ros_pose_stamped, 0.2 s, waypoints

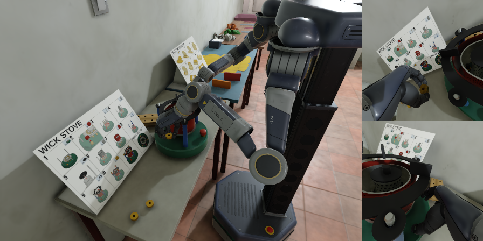R 456 -33 95, -1 44 -90, 99 15 6, 76, tips 15 1 125, 23 92 125, 7 92 126, -10 40 66, -21 39 60. L 455 237 175, 1 0 -100, -100 -7 -1, 20, tips 15 -29 125, 24 -63 125, 6 -63 125, -10 -43 56, -22 -42 51. Base. Camera 265 828 700, 18 -78 -59, -98 -20 -4
right_pose: {position: {x: 0.4563, y: -0.0332, z: 0.0950}, orientation: {x: -0.629, y: -0.743, z: -0.170, w: 0.150}}
right_gripper: {position: 0.0759}
right_thumb: {thumb_x: 0.0149, thumb_y: 0.0014, thumb_z: 0.1245}
right_index: {index_x: 0.0234, index_y: 0.0924, index_z: 0.1255}
right_middle: {middle_x: 0.0065, middle_y: 0.0920, middle_z: 0.1255}
right_ring: {ring_x: -0.0097, ring_y: 0.0399, ring_z: 0.0658}
right_little: {little_x: -0.0215, little_y: 0.0389, little_z: 0.0596}
left_pose: {position: {x: 0.4546, y: 0.2366, z: 0.1751}, orientation: {x: -0.731, y: 0.682, z: -0.005, w: 0.003}}
left_gripper: {position: 0.0196}
left_thumb: {thumb_x: 0.0155, thumb_y: -0.0288, thumb_z: 0.1245}
left_index: {index_x: 0.0241, index_y: -0.0633, index_z: 0.1253}
left_middle: {middle_x: 0.0060, middle_y: -0.0634, middle_z: 0.1255}
left_ring: {ring_x: -0.0105, ring_y: -0.0425, ring_z: 0.0558}
left_little: {little_x: -0.0220, little_y: -0.0418, little_z: 0.0508}
base: {forward: 0.0000, left: 0.0000, turn_left: 0.000}

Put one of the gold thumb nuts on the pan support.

right_pose: {position: {x: 0.4564, y: -0.0334, z: 0.0950}, orientation: {x: -0.629, y: -0.743, z: -0.170, w: 0.149}}
right_gripper: {position: 0.0755}
right_thumb: {thumb_x: 0.0150, thumb_y: 0.0014, thumb_z: 0.1247}
right_index: {index_x: 0.0233, index_y: 0.0926, index_z: 0.1255}
right_middle: {middle_x: 0.0066, middle_y: 0.0922, middle_z: 0.1256}
right_ring: {ring_x: -0.0098, ring_y: 0.0399, ring_z: 0.0657}
right_little: {little_x: -0.0210, little_y: 0.0391, little_z: 0.0597}
left_pose: {position: {x: 0.4310, y: 0.2025, z: 0.2096}, orientation: {x: -0.769, y: 0.639, z: 0.001, w: 0.000}}
left_gripper: {position: 0.0046}
left_thumb: {thumb_x: 0.0163, thumb_y: -0.0432, thumb_z: 0.1208}
left_index: {index_x: 0.0229, index_y: -0.0574, index_z: 0.1234}
left_middle: {middle_x: 0.0063, middle_y: -0.0557, middle_z: 0.1227}
left_ring: {ring_x: -0.0104, ring_y: -0.0433, ring_z: 0.0559}
left_little: {little_x: -0.0216, little_y: -0.0418, little_z: 0.0507}
